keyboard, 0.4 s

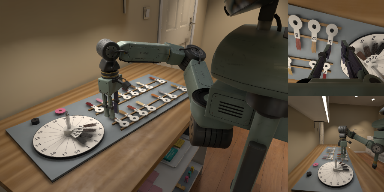R -110 443 735, 4 100 -2, -50 0 -87, 30. Base. Camera 518, 1 45 89, 100 -3 0

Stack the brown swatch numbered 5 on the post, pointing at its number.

> d15 f4 w10 k1 e8 l1
